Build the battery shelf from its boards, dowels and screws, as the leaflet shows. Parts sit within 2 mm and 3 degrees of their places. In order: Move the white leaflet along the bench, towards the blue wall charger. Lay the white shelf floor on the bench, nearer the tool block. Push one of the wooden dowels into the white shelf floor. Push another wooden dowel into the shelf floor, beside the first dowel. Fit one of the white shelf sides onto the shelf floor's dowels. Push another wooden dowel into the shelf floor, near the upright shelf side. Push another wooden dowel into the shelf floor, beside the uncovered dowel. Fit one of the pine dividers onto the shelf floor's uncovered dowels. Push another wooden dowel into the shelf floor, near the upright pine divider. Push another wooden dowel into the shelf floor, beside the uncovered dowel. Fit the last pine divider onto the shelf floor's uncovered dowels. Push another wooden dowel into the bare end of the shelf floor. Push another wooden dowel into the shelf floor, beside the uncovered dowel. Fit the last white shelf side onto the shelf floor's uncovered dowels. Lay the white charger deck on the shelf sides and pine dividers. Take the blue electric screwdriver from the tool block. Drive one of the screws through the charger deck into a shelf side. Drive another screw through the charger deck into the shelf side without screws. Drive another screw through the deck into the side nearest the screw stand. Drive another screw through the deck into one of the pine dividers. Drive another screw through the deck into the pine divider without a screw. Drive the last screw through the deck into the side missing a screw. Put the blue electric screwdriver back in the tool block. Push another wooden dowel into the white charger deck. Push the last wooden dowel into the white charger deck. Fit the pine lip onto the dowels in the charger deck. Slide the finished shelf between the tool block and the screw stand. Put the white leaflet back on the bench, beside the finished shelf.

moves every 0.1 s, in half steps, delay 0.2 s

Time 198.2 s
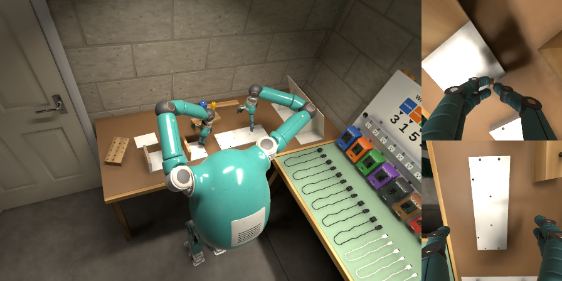C550 R590765517500600500461500592126t500419642i512580643m488580643e659712491 L526798496495600498525504597006t500513645i512487648m488491646e474703462

hold
hold
L500496500
L500484500i500501500m500499500
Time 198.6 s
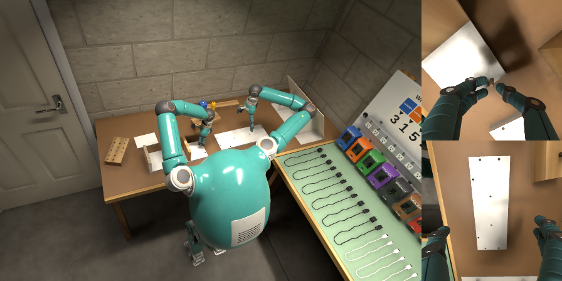C550 R590765517500600500461500592126t500419642i512580643m488580643e659712491 L526798495495600498525504597013t500516645i512484647m488486646e474703462

L499470497
L493472489502500497500
L484482479504500493500
L485496482504500493500
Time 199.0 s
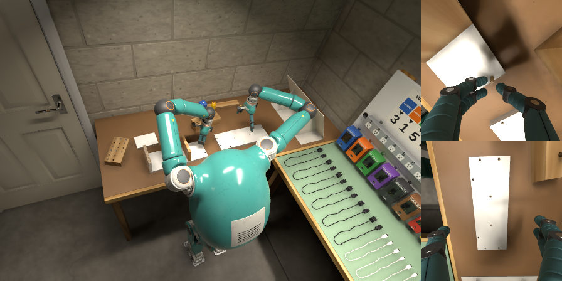C550 R590765517500600500461500592126t500419642i512580643m488580643e659712491 L525793494496600498525503597013t500516645i512485647m488485646e472700460

L491508488501500494500
L495516493
L498518499500500500500
L498520499
